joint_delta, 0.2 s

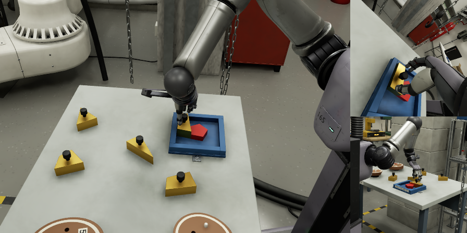R joints 136 15 22 103 -53 -80 163, 428 -196 68, -1 -1 -100, -49 -87 1, 49, tips 13 10 105, 21 72 105, 5 70 105, -8 33 52. Torso joints 766. Base. Camera 596 491 637, -16 -76 -63, -98 18 4

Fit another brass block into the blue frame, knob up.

R487478531400525429453501t500499500i499499500m500502500r500501503 B500500500
